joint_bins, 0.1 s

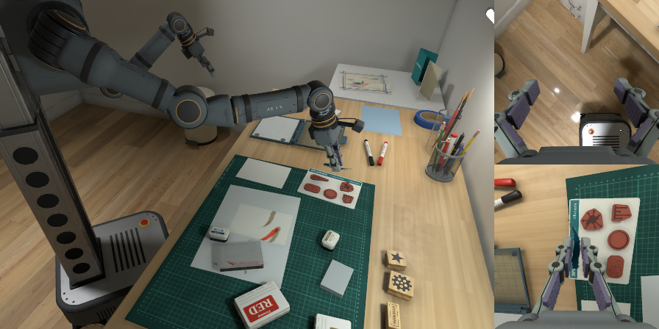R joints 50 20 44 8 -75 38, 694 -449 67, 33 -17 -93, -77 -62 -16, 13. L joints 13 1 117 1 -99 0, 548 217 130, 50 0 -87, 0 -100 0, 106. Torso joints 657. Camera 131 -1028 646, 34 72 -61, 91 -42 1

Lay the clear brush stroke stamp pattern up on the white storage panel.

128 128 124 128 131 127 26 128 128 128 128 128 128 255 128
